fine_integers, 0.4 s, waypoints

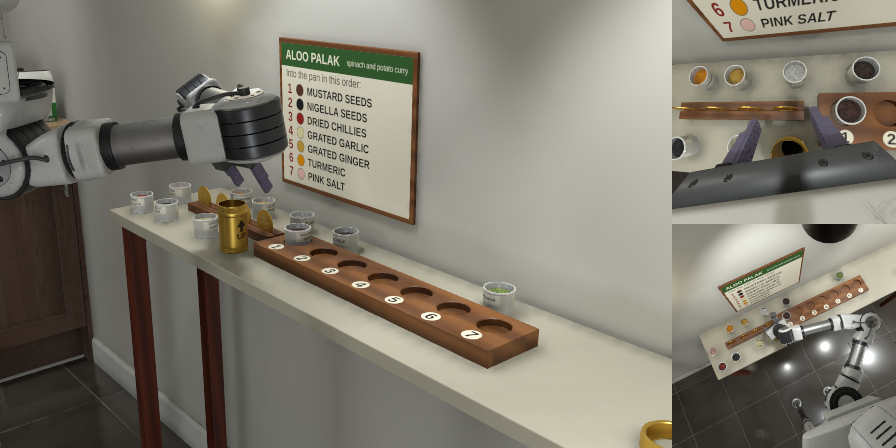R 702 164 128, 53 19 -82, 33 -94 0, 68. Camera 27 -1226 536, 51 81 -31, 85 -53 0
70193,16435,12843,-28655,-4845,-8863,6822

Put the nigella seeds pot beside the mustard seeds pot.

64501,30194,12411,-27076,-8605,-8330,6850
